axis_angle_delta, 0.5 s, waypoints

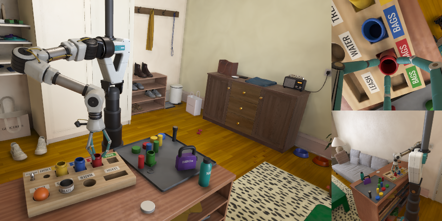R 397 -434 95, 0 1 -100, -31 95 1, 41, tips 0 -24 199, 27 16 199, -22 14 199. Base. Camera 1262 -1061 738, -56 75 -35, 78 62 8

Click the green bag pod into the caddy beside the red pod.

position: 2.0 3.3 3.0; rotation: 0.06 -0.05 1.00 0.7; gripper: 5.6; thumb: 0.0 -0.9 0.1; index: 0.4 0.3 0.0; middle: -0.7 0.3 0.0
base: 0.0 0.0 0.0
